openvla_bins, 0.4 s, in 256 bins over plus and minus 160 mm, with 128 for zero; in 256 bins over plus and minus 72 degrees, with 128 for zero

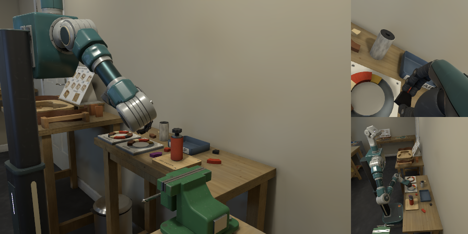R -150 57 1257, 12 92 38, 85 -30 44, 20, tips 15 28 124, 24 64 125, 6 64 125, -10 42 56, -22 42 51. Camera 432, 1 -98 -22

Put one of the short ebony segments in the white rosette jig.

90 154 156 117 131 137 14 128 128 128 128 128 128 128 128 128 128 128 128 128 128 128
